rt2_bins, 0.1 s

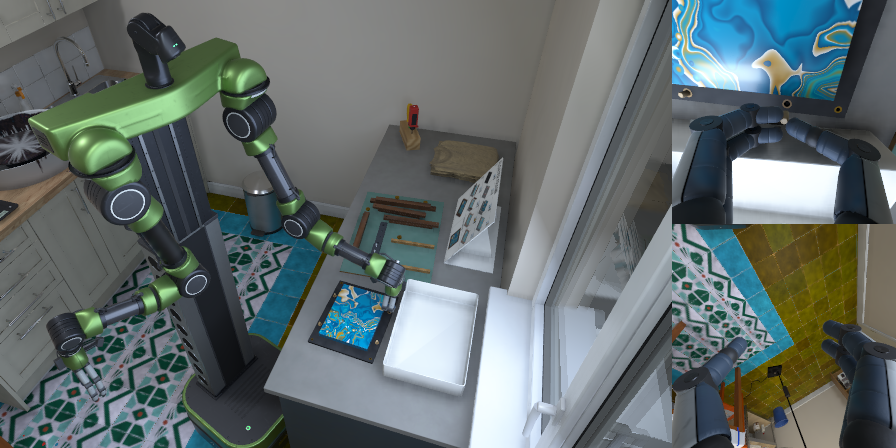R 43 -495 196, 32 -13 -94, 95 0 32, 84, tips 0 -51 146, 12 50 147, -12 50 147. L 516 354 47, -1 -10 -100, -25 96 -9, 2, tips 0 11 129, 12 -9 131, -12 -8 130. Base. Camera 1065 -599 1443, -47 57 -67, 79 61 -3

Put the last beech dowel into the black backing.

0 128 128 128 128 128 128 85 128 128 128 128 128 128 128 128 128 128 128 123 128 128 128 253 128 128 128 128 128 128 128 128 128 128 128 128
